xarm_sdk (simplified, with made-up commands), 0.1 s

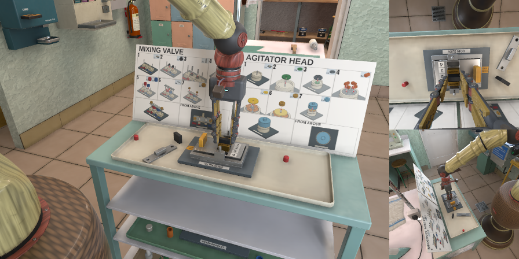R 588 -170 77, 0 0 -100, -18 98 0, 33. Camera -83 -461 494, 76 44 -48, 50 -86 -1
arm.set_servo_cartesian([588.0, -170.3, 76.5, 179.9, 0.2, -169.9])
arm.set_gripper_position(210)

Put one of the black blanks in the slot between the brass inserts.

arm.set_servo_cartesian([587.7, -171.2, 66.1, 179.9, 0.2, -169.9])
arm.set_gripper_position(0)
